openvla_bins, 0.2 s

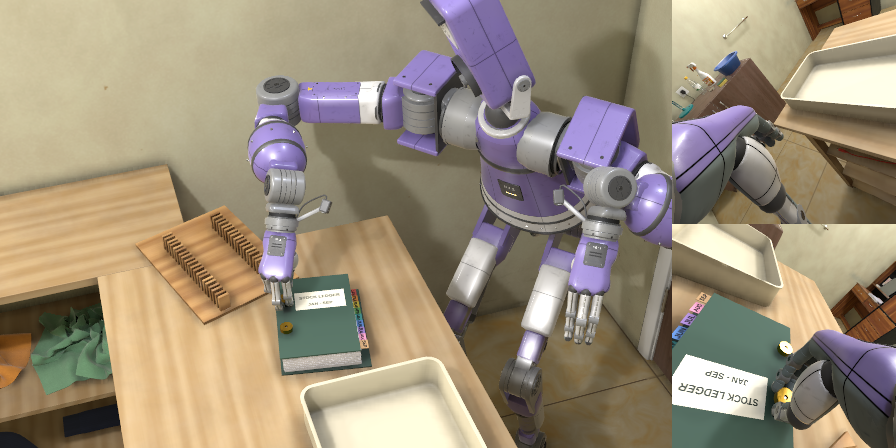R -98 146 1937, 4 79 62, -21 61 -76, 14, tips 13 31 124, 24 56 125, 8 64 126, -10 43 56. L 413 150 1675, 3 78 62, 33 -60 73, 96, tips 15 12 123, 21 -106 124, 4 -106 125, -13 -107 122. Base. Camera 1378, -4 -78 -62

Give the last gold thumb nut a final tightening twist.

128 128 127 127 122 124 3 123 114 132 130 133 130 130 138 132 128 128 128 128 128 128 128 128 128 255 128 128 128 128 128 128 128 128 128 128 128 128 128 128 128
